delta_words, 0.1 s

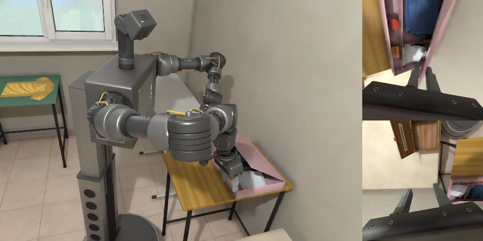R 240 679 688, 26 97 -2, -42 13 90, 53. L 336 820 1162, 69 72 -11, 72 -65 23, 17. Base. Camera 1049, 5 53 85, 100 -9 0

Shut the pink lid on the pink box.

R right 0 L left 15 down 29 near 5 tipaway 1 tipright 3 open 3 B500500500
